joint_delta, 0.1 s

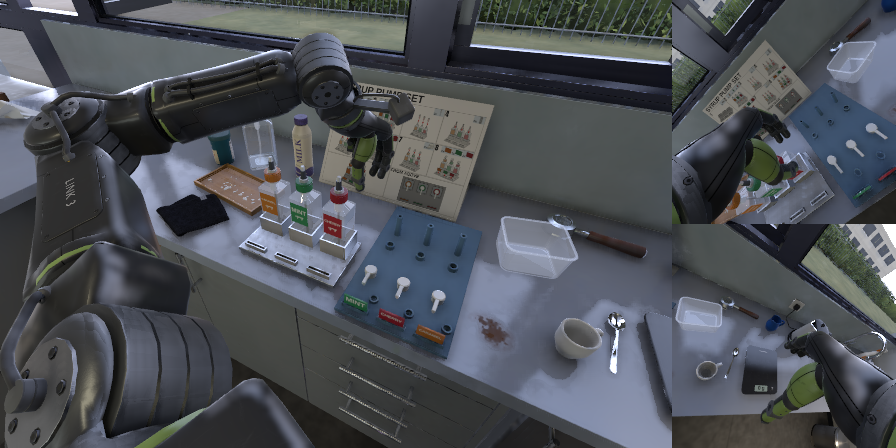R joints 99 23 -62 79 -119 100 -133, 585 -108 371, 0 0 -100, 100 0 0, 96, tips 15 -12 123, 21 106 124, 4 106 125, -13 107 122, -28 104 102. L joints 126 82 -110 116 75 -76 46, 450 391 259, 0 0 -100, -98 -19 0, 38, tips 15 -20 124, 24 -74 125, 6 -74 126, -10 -40 66, -21 -39 59. Torso joints 449. Base. Head 48 41. Camera 80 64 576, 50 56 -66, 74 -67 0

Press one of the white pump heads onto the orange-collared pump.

L444518481513493600432499t500500500i500500500m500500500r500500500l500499499 B500500500
